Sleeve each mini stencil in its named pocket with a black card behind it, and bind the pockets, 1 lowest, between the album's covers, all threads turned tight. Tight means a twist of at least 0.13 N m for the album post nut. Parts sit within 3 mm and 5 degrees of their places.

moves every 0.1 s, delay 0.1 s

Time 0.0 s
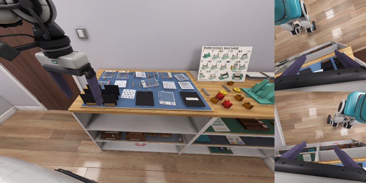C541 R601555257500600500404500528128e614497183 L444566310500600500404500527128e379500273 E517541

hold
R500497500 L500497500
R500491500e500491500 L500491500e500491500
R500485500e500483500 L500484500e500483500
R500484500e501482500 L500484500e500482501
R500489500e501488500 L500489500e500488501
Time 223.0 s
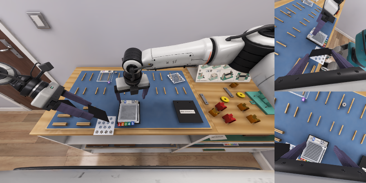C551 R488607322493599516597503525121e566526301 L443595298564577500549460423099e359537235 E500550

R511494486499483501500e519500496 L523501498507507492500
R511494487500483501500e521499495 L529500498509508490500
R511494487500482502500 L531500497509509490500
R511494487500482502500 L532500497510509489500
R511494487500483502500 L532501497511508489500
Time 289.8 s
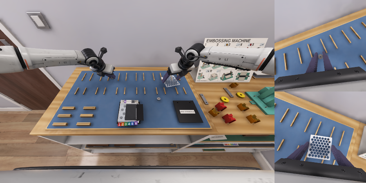C550 R552614368492594534597499524099e601531288 L449614375512586550597500476021e395529289 E500550

R465496466500504500500 L497501448
R465496466500504500500 L497501449e476497479
R465496466499504500500 L496502450e479498480
R464496466499504500500 L497505457e484502484
R464496466499504501500 L498509467e488506488
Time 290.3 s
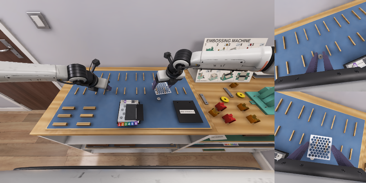C551 R532612349495594534599500517099e598527290 L447615346512586549597500476021e380527276 E500550

R465496466500504501500 L498513480e495507495
R465496466500504500500 L499514491
R464497467500504500500 L500511497
R464498466499504500500 L500506500
R465498466499503500500
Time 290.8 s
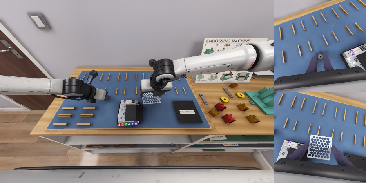C550 R513610330497594535600500509099e586525296 L446621336512586549597500476021e377530274 E500550

R465499466500503500500e463496510
R466501468500504501500
R469502470500504500500 L500501500
R476502477
R485502486499501501500
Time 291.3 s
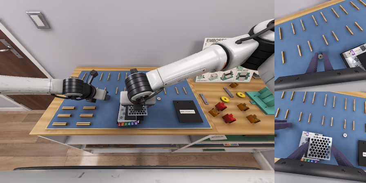C550 R494609311500594535600500502099e565524301 L446620336512586549597500476021e377530273 E500550

R493501494499501501500
R497500497
R498500499
hold
hold
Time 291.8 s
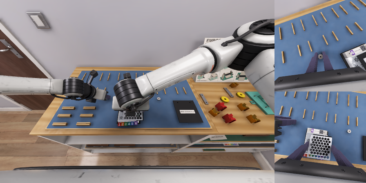C550 R490610307500594534600500501099e560525301 L446620336512586549597500476021e377530273 E500550

hold
hold
L500501500500500500516
hold
hold
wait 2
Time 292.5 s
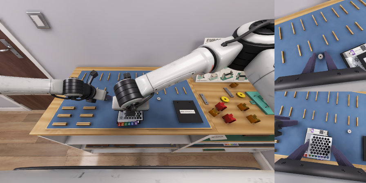C551 R490610307500594534600500501099e560525301 L446621336512586549597500476037e377530273 E500550

hold
R500502500 L500499500
R500504499 L500497500
R500507499 L500492501
R500509500 L499486502
R500510500500500501500 L497480506498500501500
R500508500 L493477512495500502500e502481500
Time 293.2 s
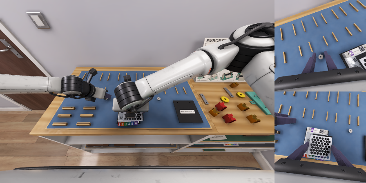C551 R490612307500594534600500501099e559526302 L446617337512586549597500476037e377529273 E500550

R501506500 L489477519493500502540e506480503
R500504500 L486479523491500502540e509483506
L487483521491500502540
L492487515493500502540
R500500500 L495493509496500501540
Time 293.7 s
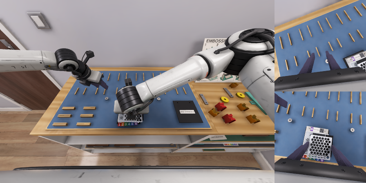C551 R490616307499594534600501501099e559528302 L441607346509592538597500476049e380521275 E500550

L498497504499500500540
L499499501500500500540
L500500500500500500520
hold
hold
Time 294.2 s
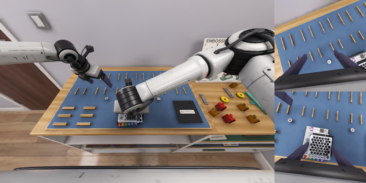C550 R490616307499594534600501501099e559528302 L439604349509594533597500476119e381520276 E500550

hold
R500500500500500500515
hold
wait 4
R500499500
R500496500
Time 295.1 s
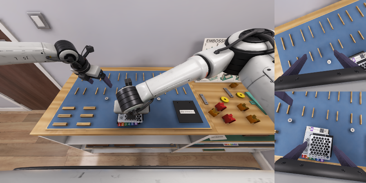C551 R490616307499594534600501501114e559528302 L439604349509594533597500476119e381520276 E500550

R500492500500499499500
R501488500499497499500
R502487500498493498500
R504490500498489496500
R504494499497486495500
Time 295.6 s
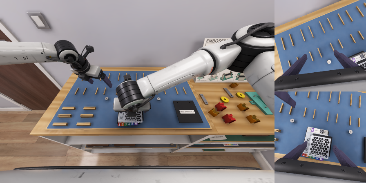C550 R490611307499594533600499506114e561526302 L439604349509594533597500476119e381520276 E500550

R504496499496484495500
R504497500496483495500
R504497500497483495500
R505497500497484495500
R505497500496484496500
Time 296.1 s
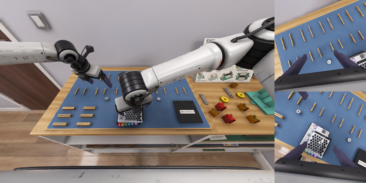C551 R492609307499596527593491536114e564523301 L439604349509594533597500476119e381520276 E500550

R505498499496483496500
R505498499496483496500e505494498
R504497500496483496500e504494498
R504497500496483496500e506498499
R505497499496483497500
